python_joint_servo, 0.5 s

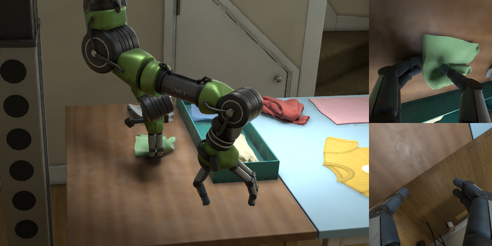R joints 43 1 85 -3 -112 -21, 361 -452 122, 27 0 -96, 87 -42 25, 90, tips 0 -54 146, 12 53 147, -12 53 146. L joints -64 9 50 -26 -110 -23, 257 19 27, 6 29 -95, 2 96 29, 38, tips 0 29 145, 12 -27 146, -12 -27 147. Torso joints 811. Base. Camera 34 -1543 788, 18 90 -39, 98 -18 4
right.servo_j([0.747, 0.017, 1.477, -0.044, -1.953, -0.363])
right.gripper.move(0.090)
right.move_thumb(0.000, -0.054, 0.146)
right.move_index(0.012, 0.053, 0.147)
right.move_middle(-0.012, 0.053, 0.146)
left.servo_j([-1.120, 0.161, 0.867, -0.460, -1.922, -0.406])
left.gripper.move(0.038)
left.move_thumb(0.000, 0.029, 0.145)
left.move_index(0.012, -0.027, 0.146)
left.move_middle(-0.012, -0.027, 0.147)
torso.move(0.811)
base.move(0.000, 0.000, 0.000)

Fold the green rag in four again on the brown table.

right.move_thumb(0.000, -0.054, 0.145)
left.servo_j([-1.124, 0.172, 0.856, -0.457, -1.923, -0.402])
left.gripper.move(0.039)
left.move_middle(-0.012, -0.027, 0.146)
